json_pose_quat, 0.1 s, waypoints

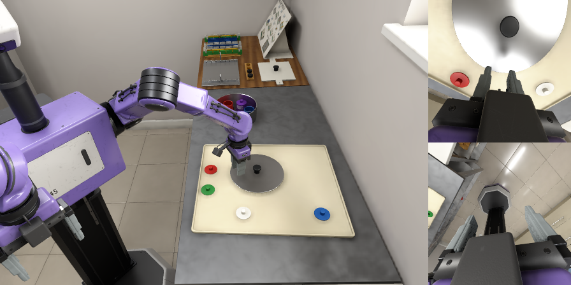R 401 -137 369, 0 0 -100, 0 -100 0, 94. L 347 477 71, 0 1 -100, 92 -39 0, 32. Base. Camera 840 -132 857, -54 54 -64, 74 67 -6
{"right": {"position": [0.401, -0.137, 0.369], "rotation": [0.000, 1.000, 0.000, 0.000], "gripper": 0.094}, "left": {"position": [0.347, 0.477, 0.071], "rotation": [0.003, -0.834, -0.551, -0.002], "gripper": 0.032}, "base": [0.000, 0.000, 0.000]}

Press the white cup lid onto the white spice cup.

{"left": {"position": [0.379, 0.446, 0.066], "rotation": [-0.001, -0.841, -0.541, -0.003]}}
